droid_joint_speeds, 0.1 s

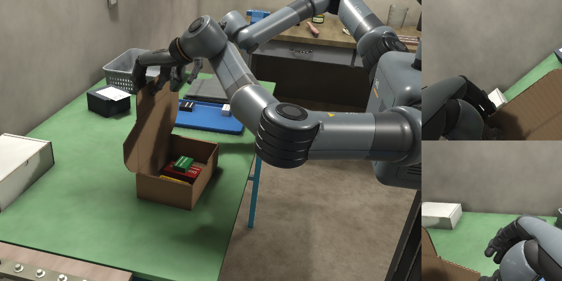R joints 116 84 -122 113 76 -24 93, 660 -201 1098, 15 55 -82, 96 -26 0, 29, tips 17 24 123, 26 69 125, 6 70 125, -15 70 121. L joints 84 48 -67 98 48 -71 68, 697 23 1144, 26 -3 -97, -96 11 -26, 7, tips 17 -34 124, 25 -61 124, 6 -54 125, -13 -53 121. Torso joints 644. Base. Camera 380 963 1548, 14 -86 -49, -98 -18 5

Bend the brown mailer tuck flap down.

[0.01, -0.01, 0.02, 0.02, -0.05, -0.03, 0.07, 0.69, 0.000, 0.000, 0.000, 0.000, 0.000, 0.000, 0.000, 0.000, 0.000, 0.000, 0.000, 0.000, -0.30, 0.28, -0.05, 0.58, -0.83, 0.21, 0.54, 0.97, -0.001, 0.044, 0.001, -0.001, 0.013, 0.000, 0.000, 0.005, 0.011, 0.000, 0.000, 0.000, -0.001, 0.000, 0.000, 0.00]
